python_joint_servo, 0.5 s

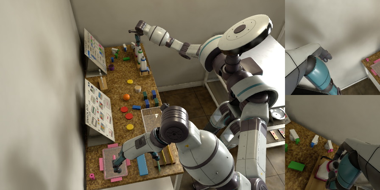R joints 12 54 39 77 19 -93 57, 400 -963 151, 5 13 -99, -11 -98 -14, 20, tips 24 30 134, 26 85 135, 9 55 79. L joints 97 60 -37 97 71 -105 25, 664 446 633, 0 0 -100, -100 0 0, 119, tips 21 14 152, 30 -130 154, 6 -130 154. Torso joints 539. Base. Camera 707 831 1398, -12 -67 -73, -98 21 -3
right.servo_j([0.205, 0.935, 0.679, 1.340, 0.329, -1.615, 0.995])
right.gripper.move(0.020)
right.move_thumb(0.024, 0.030, 0.134)
right.move_index(0.026, 0.085, 0.135)
right.move_middle(0.009, 0.055, 0.079)
left.servo_j([1.687, 1.049, -0.642, 1.694, 1.239, -1.834, 0.429])
left.gripper.move(0.119)
left.move_thumb(0.021, 0.014, 0.152)
left.move_index(0.030, -0.130, 0.154)
left.move_middle(0.006, -0.130, 0.154)
torso.move(0.539)
base.move(0.000, 0.000, 0.000)

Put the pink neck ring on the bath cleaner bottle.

right.gripper.move(0.023)
right.move_thumb(0.024, 0.027, 0.134)
right.move_index(0.026, 0.087, 0.135)
